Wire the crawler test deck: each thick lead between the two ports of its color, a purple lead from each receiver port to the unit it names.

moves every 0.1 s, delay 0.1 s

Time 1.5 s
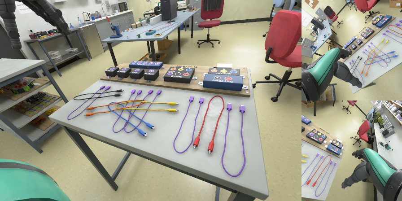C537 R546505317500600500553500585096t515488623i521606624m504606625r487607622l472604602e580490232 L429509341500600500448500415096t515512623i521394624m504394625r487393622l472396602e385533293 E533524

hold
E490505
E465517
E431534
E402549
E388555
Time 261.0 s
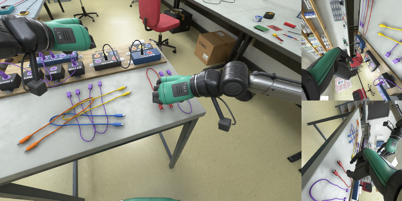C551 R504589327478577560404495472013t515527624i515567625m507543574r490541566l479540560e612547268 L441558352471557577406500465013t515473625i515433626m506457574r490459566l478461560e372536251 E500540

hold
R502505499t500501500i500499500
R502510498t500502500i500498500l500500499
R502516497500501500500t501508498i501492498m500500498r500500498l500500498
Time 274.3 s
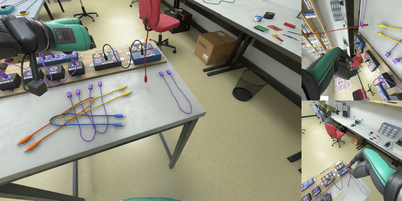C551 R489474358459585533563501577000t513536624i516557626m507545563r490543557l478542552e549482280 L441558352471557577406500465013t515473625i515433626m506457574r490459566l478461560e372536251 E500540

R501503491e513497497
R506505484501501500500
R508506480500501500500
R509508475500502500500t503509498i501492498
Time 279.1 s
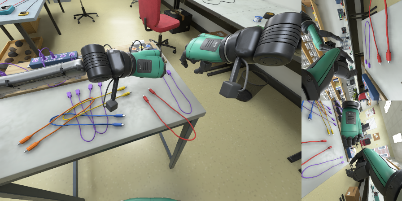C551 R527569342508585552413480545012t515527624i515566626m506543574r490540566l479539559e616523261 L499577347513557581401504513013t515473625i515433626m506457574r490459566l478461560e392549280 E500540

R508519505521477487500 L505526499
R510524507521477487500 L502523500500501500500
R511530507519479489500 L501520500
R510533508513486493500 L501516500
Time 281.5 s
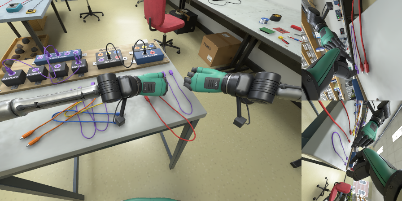C551 R534589348493557582400494496012t515527624i515566626m506543574r490540566l479539559e619533255 L502594346516557581401505516013t515473625i515433626m506457574r490459566l478461560e395558280 E500540

B494456553
B494451560
B493447566
B493444569
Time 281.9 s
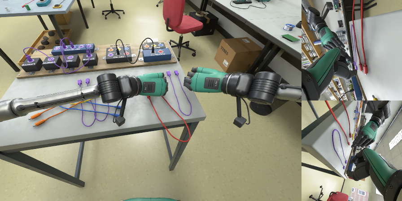C551 R534589348493557582400494496012t515527624i515566626m506543574r490540566l479539559e618533254 L502594347516557581401505516013t515473625i515433626m506457574r490459566l478461560e394558282 E500540

B492441572
B493440573
B493441573
B493443570
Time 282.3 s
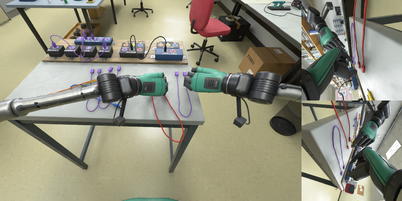C551 R533589348493557582400494496012t515527624i515566626m506543574r490540566l479539559e617533254 L502594347516557581401505516013t515473625i515433626m506457574r490459566l478461560e393558282 E500540

R499501501500500499500 B493446567
R499500500 B493450562
B494455555
B494461547
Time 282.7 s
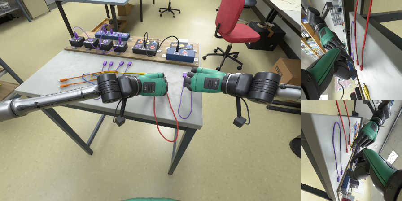C551 R533589348494557582400495496012t515527624i515566626m506543574r490540566l479539559e617533255 L502594346516557581401505516013t515473625i515433626m506457574r490459566l478461560e393558281 E500540

B495468539
B496476530
B497485519
B499493509
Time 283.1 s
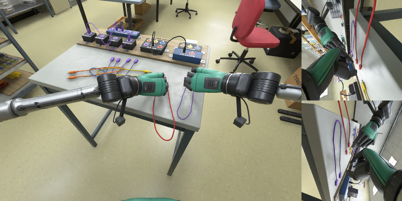C551 R533590348494557582400495496012t515527624i515566626m506543574r490540566l479539559e618533256 L502594347516557581401505516013t515473625i515433626m506457574r490459566l478461560e394558280 E500540

hold
hold
hold
hold
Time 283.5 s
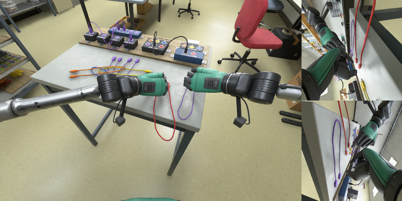C551 R534590348494557582400495496012t515527624i515566626m506543574r490540566l479539559e619533256 L502594346516557581401505516013t515473625i515433626m506457574r490459566l478461560e395558278 E500540

hold
L501504503t500498500i500502500
L501509507
L501515508
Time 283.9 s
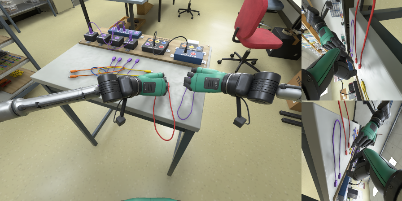C551 R533589348494557582400495496012t515527624i515566626m506543574r490540566l479539559e619533257 L502595347516557581401505516012t515473625i515434626m506457574r490459566l478461560e395558279 E500540

L501516506
L501515503
L500511501
hold
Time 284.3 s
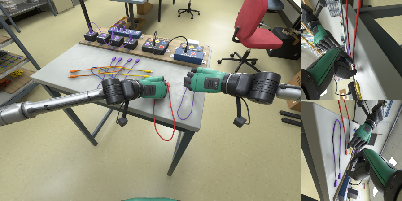C551 R534590348494557582400495496012t515527624i515566626m506543574r490540566l479539559e619533257 L503601349516557581401505516010t513471625i515435625m506457574r490459566l478461560e397561279 E500540

Lt503500500
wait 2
Lt503494500i501505500
hold
Lt503493500i501506500
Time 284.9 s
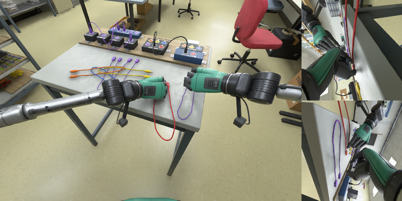C551 R534590348494557582400495496012t515527624i515566626m506543574r490540566l479539559e619533257 L503601350517556581402505516010t513471625i515436626m506457574r490459566l478461560e397561279 E500540

Lt502493500i501507500
Lt502493499i501508499
L498505501499500501500t502493499i501510499
Li502511499
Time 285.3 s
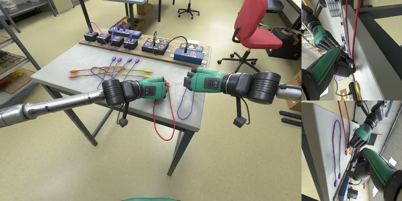C551 R533589348494557582400495496012t515527624i515566626m506543574r490540566l479539559e619533257 L503601349517556581402506517001t513464625i515438627m506457574r490459566l478461560e397561279 E500540

L498505501t502495498i502510497
Lt502489496i503515494m500500497r500500498l501500498
Lt503483493i504521491r500500497
Lt503483494i504522492m500500497l501500497
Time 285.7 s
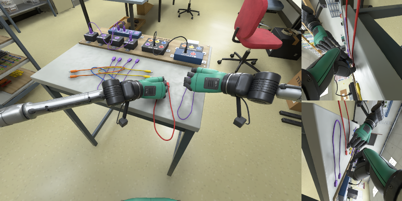C551 R533589348494557582400495496012t515527624i515566626m506543574r490540566l479539559e619533257 L503601349517556581402506517000t514462624i515439627m506457574r490459565l478461559e397561279 E500540

Lt502484494i504522492m500500497r500500497
Lm500500497r500500497l501500498
Lm500500497l501500498
Lm500500497r500500497l500500498
